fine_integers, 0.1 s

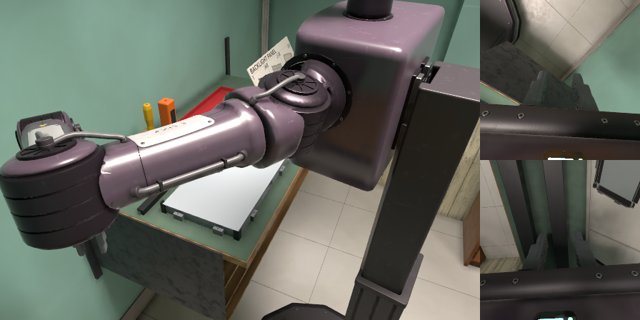R 398 -627 39, 0 0 -100, 99 15 0, 35. L 426 397 158, 0 0 -100, 73 69 0, 35. Base. Camera -122 623 755, 46 -66 -59, -82 -57 -1
39753,-62651,3896,20429,23866,-12,3494,42624,39721,15812,-12381,-28837,16,3479,0,0,0

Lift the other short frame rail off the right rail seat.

39689,-62276,7082,20383,23920,8,3494,42443,39760,16515,-12283,-28876,18,3479,6,-8,0
